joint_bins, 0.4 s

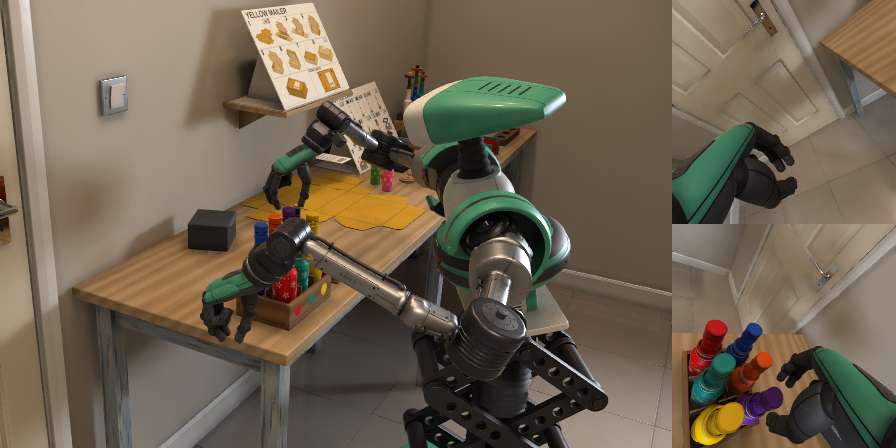R joints 92 62 -51 127 76 -89 43, 479 -162 232, 0 1 -100, 95 30 0, 41, tips 15 19 124, 24 75 125, 6 75 125, -10 41 61, -22 39 56. L joints 68 77 -33 101 87 -74 -2, 552 379 192, 0 1 -100, -93 36 0, 13, tips 15 -33 124, 24 -61 125, 6 -61 125, -10 -40 66, -21 -40 59. Torso joints 151. Base. Camera 432 1471 822, -4 -93 -36, -100 2 5

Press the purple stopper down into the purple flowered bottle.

126 129 132 124 139 134 105 111 128 128 128 128 128 128 128 128 128 128 128 130 128 128 130 128 128 128 128 128 128 128 34 128 128 128 128 128 128 128 128 128 128 128 128 128 128 128 128 128 128 128
